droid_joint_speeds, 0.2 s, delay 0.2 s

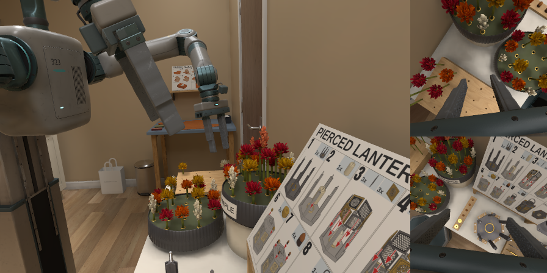R joints 103 79 -83 125 -85 84 -158, 515 -390 417, 34 16 -93, 43 -90 0, 128. L joints 108 27 -123 111 89 -52 37, 593 88 230, 15 -15 -98, -70 -72 0, 53. Torso joints 842. Base. Camera 613 -779 475, -8 97 -23, 100 7 -5

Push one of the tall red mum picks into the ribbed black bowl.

[0.00, 0.00, 0.00, 0.00, 0.00, 0.00, -0.01, 0.00, 0.05, 0.18, -0.06, -0.35, 0.27, -0.07, -0.51, 0.58, 0.001, 0.000, 0.000, 0.00]
